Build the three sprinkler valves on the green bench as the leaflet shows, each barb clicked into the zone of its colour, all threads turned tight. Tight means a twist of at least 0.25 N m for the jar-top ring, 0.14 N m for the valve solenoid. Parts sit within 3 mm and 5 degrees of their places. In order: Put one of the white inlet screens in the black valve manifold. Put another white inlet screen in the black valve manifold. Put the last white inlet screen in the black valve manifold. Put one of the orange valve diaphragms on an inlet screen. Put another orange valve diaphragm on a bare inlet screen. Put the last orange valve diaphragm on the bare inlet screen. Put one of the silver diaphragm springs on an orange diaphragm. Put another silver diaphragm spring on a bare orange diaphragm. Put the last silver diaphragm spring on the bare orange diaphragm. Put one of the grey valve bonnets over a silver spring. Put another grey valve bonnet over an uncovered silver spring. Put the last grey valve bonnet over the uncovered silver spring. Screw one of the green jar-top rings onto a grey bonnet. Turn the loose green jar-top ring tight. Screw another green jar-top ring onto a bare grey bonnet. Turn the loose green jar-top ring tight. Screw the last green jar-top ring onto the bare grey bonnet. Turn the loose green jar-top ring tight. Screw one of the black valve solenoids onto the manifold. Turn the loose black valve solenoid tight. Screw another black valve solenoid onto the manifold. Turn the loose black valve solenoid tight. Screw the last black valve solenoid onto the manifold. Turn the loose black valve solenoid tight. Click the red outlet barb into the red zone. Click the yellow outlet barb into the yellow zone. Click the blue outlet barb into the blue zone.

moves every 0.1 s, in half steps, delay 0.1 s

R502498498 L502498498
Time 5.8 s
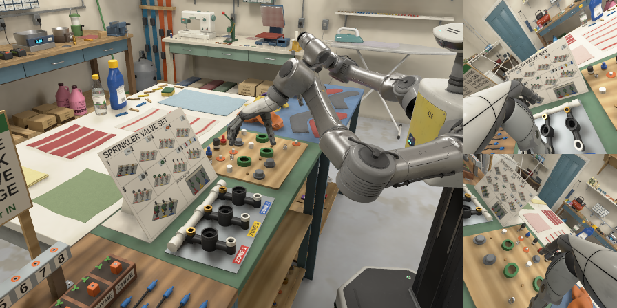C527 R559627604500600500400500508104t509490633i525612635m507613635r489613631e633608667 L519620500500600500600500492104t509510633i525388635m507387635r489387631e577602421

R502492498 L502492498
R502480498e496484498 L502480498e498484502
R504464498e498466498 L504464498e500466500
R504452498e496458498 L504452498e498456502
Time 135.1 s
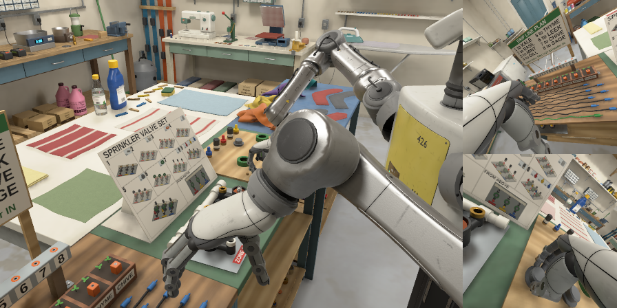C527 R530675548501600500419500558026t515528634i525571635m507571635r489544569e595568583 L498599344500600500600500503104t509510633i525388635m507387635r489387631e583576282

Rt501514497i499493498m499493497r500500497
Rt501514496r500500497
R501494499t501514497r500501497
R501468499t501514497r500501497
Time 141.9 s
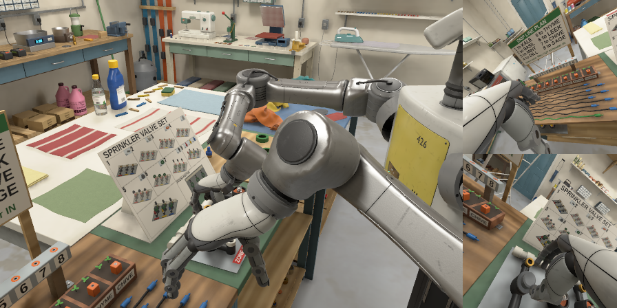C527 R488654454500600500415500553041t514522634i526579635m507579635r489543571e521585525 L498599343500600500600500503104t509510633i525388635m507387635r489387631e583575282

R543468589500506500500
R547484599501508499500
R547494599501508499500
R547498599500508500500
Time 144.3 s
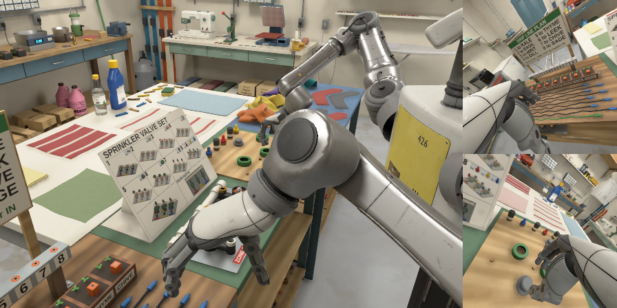C527 R542658570500600499435500576041t514522634i526579635m507579635r489543571e619552579 L498599344500600500600500503104t509510633i525388635m507387635r489387631e583576282

R503540500
R503516500
R504500499
R503498497500500500500
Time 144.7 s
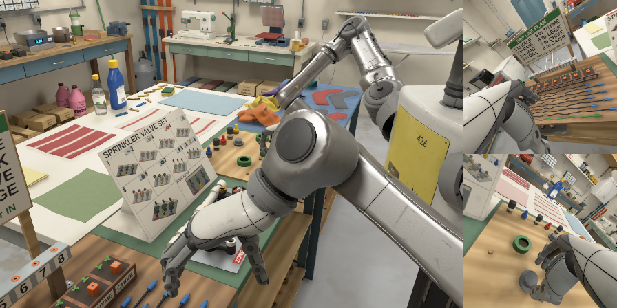C527 R542668571500600500435500576041t514522634i526579635m507579635r489543571e614555581 L498599344500600500600500503104t509510633i525388635m507387635r489387631e583575282

hold
R501498499
hold
hold
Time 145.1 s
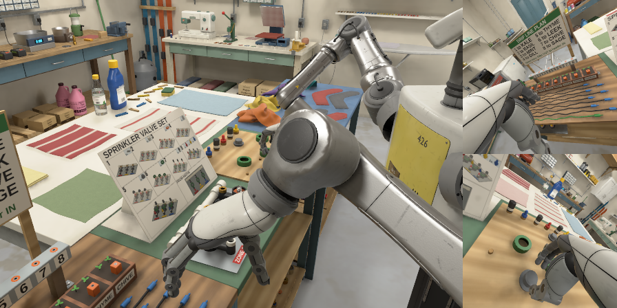C527 R543668571500600500435500576041t514522634i526579635m507579635r489543571e613555581 L498599344500600500600500503104t509510633i525388635m507387635r489387631e583575282

R502496496
hold
hold
hold
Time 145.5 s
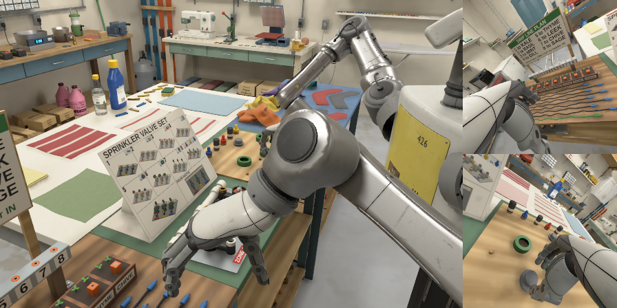C527 R543667570500600500435500576041t514522634i526579635m507579635r489543571e613555581 L498599344500600500600500503104t509510633i525388635m507387635r489387631e583575282

R501514499
R501530499
R503534500
R503530500
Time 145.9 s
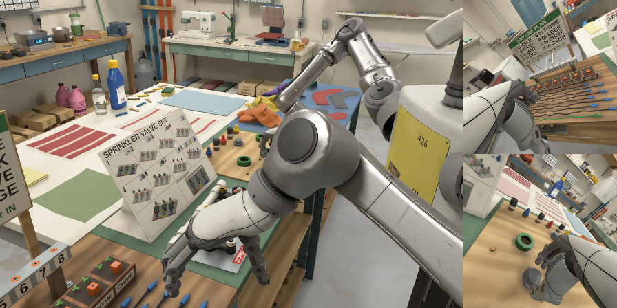C527 R542672570500600500435500576041t514522634i526579635m507579635r489543571e611557581 L498599344500600500600500503104t509510633i525388635m507387635r489387631e583575282

R501518499
hold
R503498500
Rt500501500i500499500m500498500
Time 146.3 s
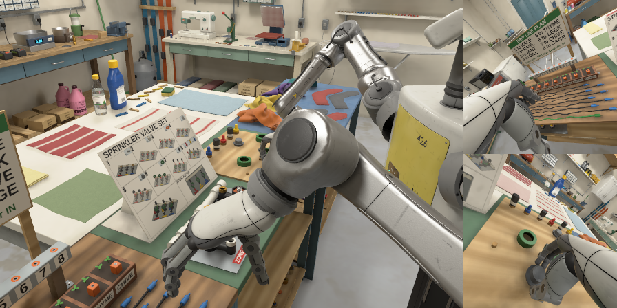C527 R542675570500600500435500576041t514522634i526579635m507579635r489543571e608559582 L498599344500600500600500503104t509510633i525388635m507387635r489387631e583575282

Rt501504500i500495500m500495500
hold
Rt501504500i500495500m500495500
Rt500503500i500495500m500495500
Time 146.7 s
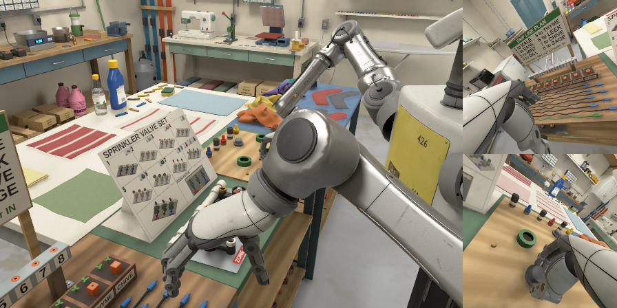C527 R542675571500600500435500576033t514526634i526575635m507575635r489543571e608559582 L498599344500600500600500503104t509510633i525388635m507387635r489387631e583575282

Rt500503500i500495500m500495500
Rt500503500i500495500m500495500
Ri500499499m500498499
Rt501511498i499496499m500496498r500501498
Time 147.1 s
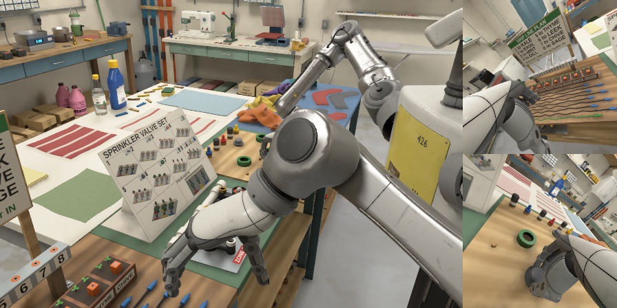C527 R542675571500600500435500576028t515526634i526571636m507571636r489543571e608559582 L498599344500600500600500503104t509510633i525388635m507387635r489387631e583575282

Rt502519495i499492498m500492497r500500497
Rt502522493i499490497m499491496r500500497
Rt502521494i499488497m499489496r500500497
Rt502520495r500500497
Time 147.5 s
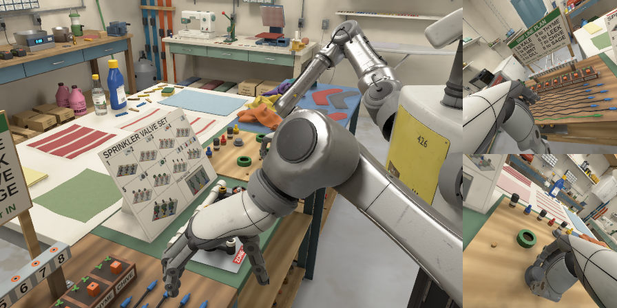C527 R542675571500600500435500576025t515529634i526571635m507570635r489543568e608559582 L498599344500600500600500503104t509510633i525388635m507387635r489387631e583575282

Rt501520494m500489496r500500497
Rt502521494r500501497
R501494499t502521494r500501497
R500470497t502521494r500501497
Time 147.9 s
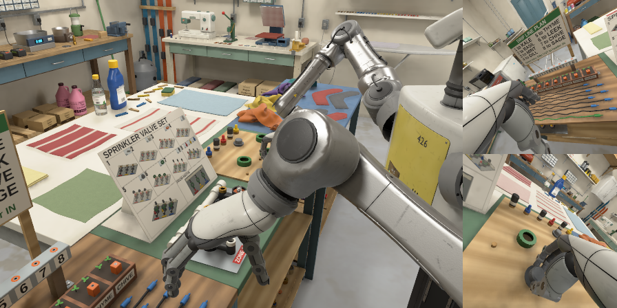C527 R542675571500600500435500576025t515529634i526570636m507570635r489544564e608559582 L498599344500600500600500503104t509510633i525388635m507387635r489387631e583575282

R499444493t502521494r500501497
R495422480500498500500t502521494
R487414466t502521494r500501498
R476424446500494500500t502521494r500501499
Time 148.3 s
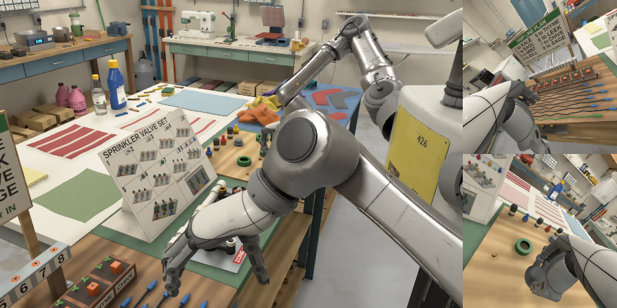C527 R541662568500600501435499576025t515529634i527570636m507570635r489545561e614555581 L498599344500600500600500503104t509510633i525388635m507387635r489387631e583575282

R465442428500492500500t502521494
R458464418497492500500t502521494
R457482411497490500500t502521494
R457492408500490500500t502521494
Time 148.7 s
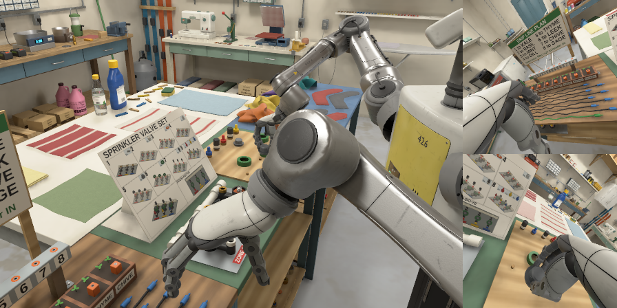C527 R533651552500600500431500572025t515529634i527570636m507570635r489546560e611555581 L498599344500600500600500503104t509510633i525388635m507387635r489387631e583576282

R459498410500490500500t502521494
R459500407500490500500t502521494e390538491
R457498408500492500500t502521494
R456498410500492500500t502521494m500490497
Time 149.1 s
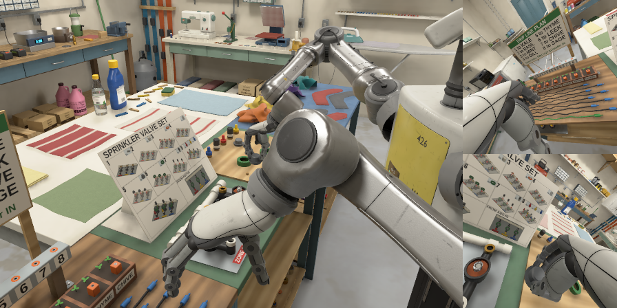C527 R522651529500600500425500566025t515529634i527570636m507570635r489546560e584565580 L498599344500600500600500503104t509510633i525388635m507387635r489387631e583575282

R457500408500490500500t502521494
R460498408500490500500t502521494
R459498410499490501500t502521494i497489496
R459500410499490501500t502521494m499490496
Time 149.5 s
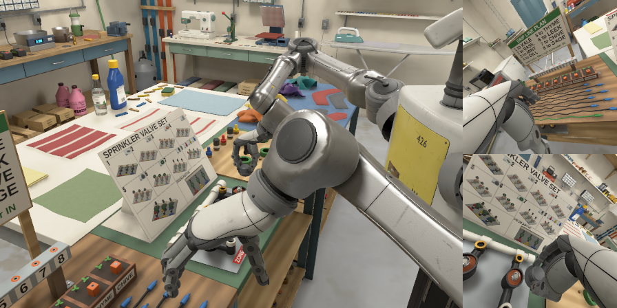C527 R514651511500600500421500562025t515529634i527570636m507570636r489546560e566571574 L498599344500600500600500503104t509510633i525388635m507387635r489387631e583575282

R459500410500490500500t502521494e407522437
R459502410500490500500t502521494
R460506414499490501500t502521494
R467514427499492501500t502521494
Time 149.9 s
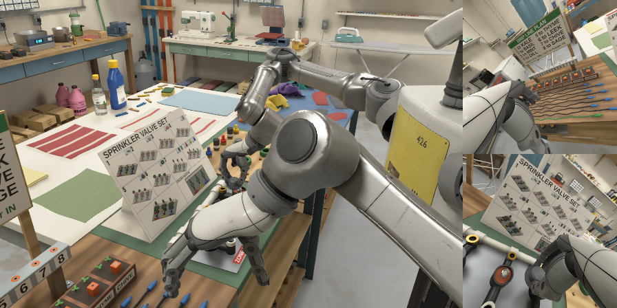C527 R504651491501600500417500556025t515529634i525570635m506569635r489546560e546577560 L498599344500600500600500503104t509510633i525388635m507387635r489387631e583575282

R475522444499494501500t502521494
R487530469t502521494
R497532489t502521494
R501520499t501521494
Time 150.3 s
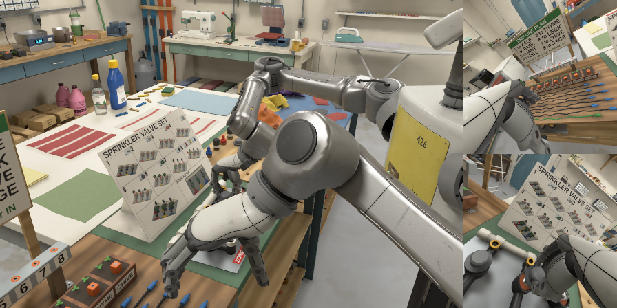C527 R499657481500600500415500553025t515529634i525570635m506569635r489546560e536582550 L498599343500600500600500503104t509510633i525388635m507387635r489387631e583575282

Rt501521494
Rt501521494
Rt501521494
Rt501521494
Rt501521494
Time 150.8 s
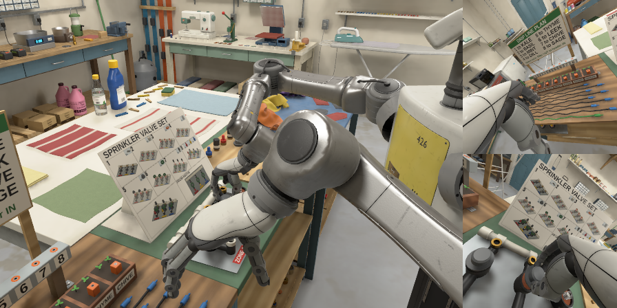C527 R499659480500600500415500553025t515529634i525570635m506569635r489546560e536584549 L498599343500600500600500503104t509510633i525388635m507387635r489387631e583575282

R501500504t501521494i499489497
Rt501521494
Rt501521494
R501498501t501521494
Rt501521494
Rt501521494
R501500501t501521494
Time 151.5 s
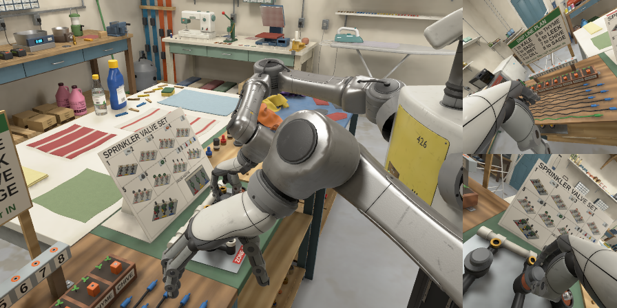C527 R499659481500600500415500553025t515529634i526570635m506569635r489546560e536584550 L498599344500600500600500503104t509510633i525388635m507387635r489387631e583575282

R503502503t501521494
R503506503t501521494
R504512502t501521494
R503516500t501521494
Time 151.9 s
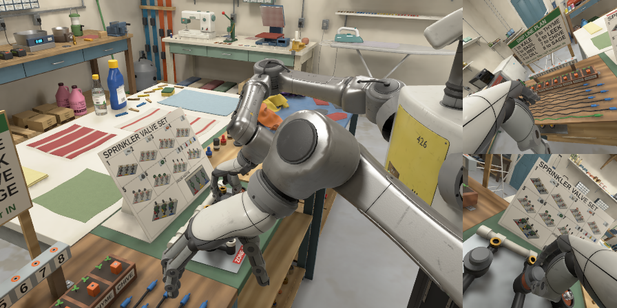C527 R499660481500600500415500553025t515529634i526570635m506569635r489546560e536585550 L498599344500600500600500503104t509510633i525388635m507387635r489387631e583575282

R501516501t501521494
R501514501t501521494
R503514500t500521494
R503510500t500521494
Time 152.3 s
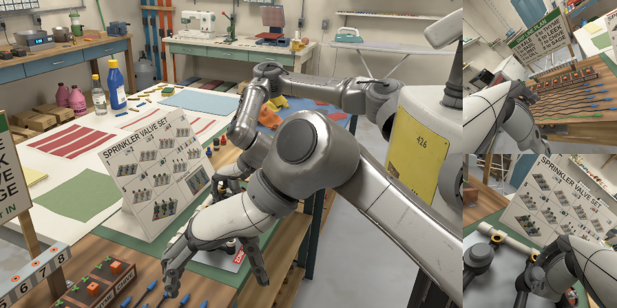C527 R499664481500600500415500553025t515529634i526570635m506569635r489546560e536587549 L498599344500600500600500503104t509510633i525388635m507387635r489387631e583575282

Rt500521494
R501500501t500521494
Rt500521494
Rt500521494
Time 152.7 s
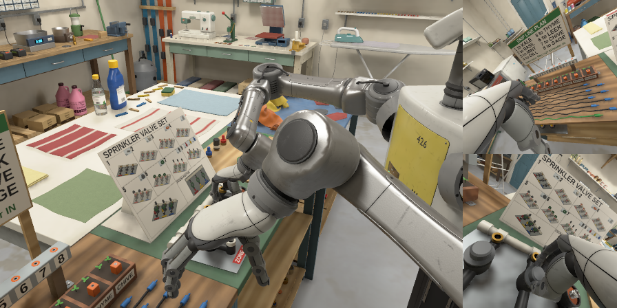C527 R499665481500600500415500553025t515529634i526570635m506569635r489546560e535588549 L498599344500600500600500503104t509510633i525388635m507387635r489387631e583575282

Rt500511497i499494498m500495498
Rt500501500i500499500m500499500
Rt500499500i500501500m500501500
Ri500501500
Rt500500499i500501500m500501500
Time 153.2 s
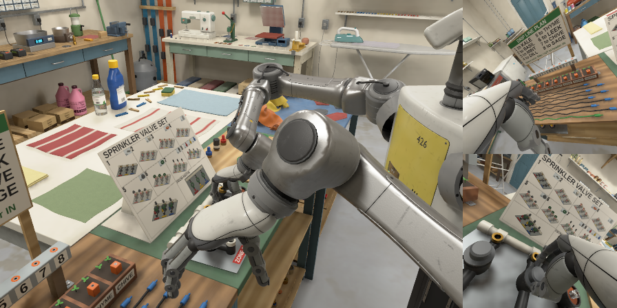C527 R499665481500600500415500553027t515527634i526571635m506570636r489546560e535588549 L498599344500600500600500503104t509510633i525388635m507387635r489387631e583575282

Ri500501500m500501500
Rt499496500i500505500m500506500
Rt499493500i500507500m500510500r500498505
Rt499495501m500510500r500499506
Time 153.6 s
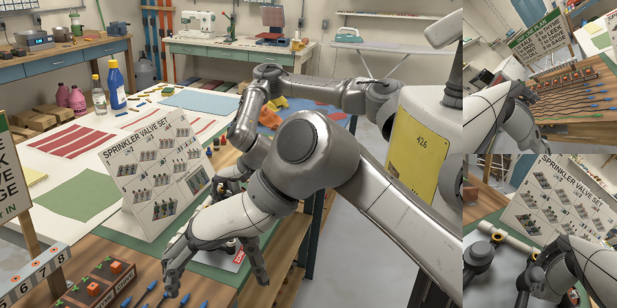C527 R499665481500600500415500553033t514525634i526574635m506574635r489546560e535588549 L498599344500600500600500503104t509510633i525388635m507387635r489387631e583575282

Rt500499500i499503500m500504500r500499507
Rr500499506
Rm500498500r500499505
R503486500t500501500r500499503
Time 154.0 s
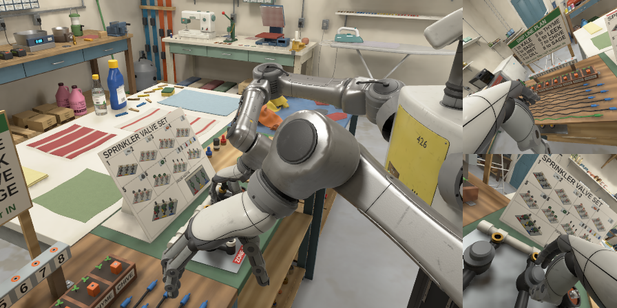C527 R499665481500600500415500553042t514522634i525579635m506580635r489544569e535588549 L498599344500600500600500503104t509510633i525388635m507387635r489387631e583575282

R503460500
R503442509
R505436523500502500500
R507446548500504500500t500499500i500501500
